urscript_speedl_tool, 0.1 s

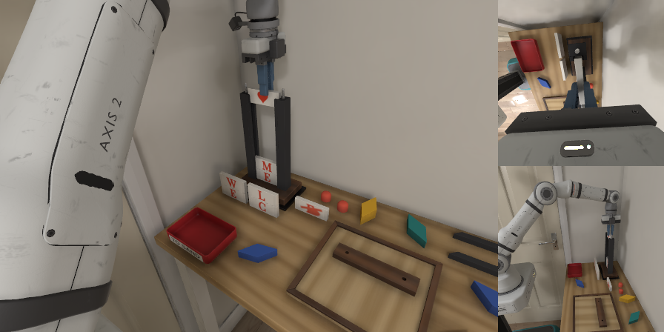R 25 213 675, 0 100 0, 62 0 79, 11. Base. Camera 526, -5 54 84, 100 8 0

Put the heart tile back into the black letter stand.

speedl(in_tool([-0.003, 0.002, 0.165, 0.00, 0.00, 0.00]), a=5)
rq_move(254)
set_base([0.000, 0.000, 0.00])
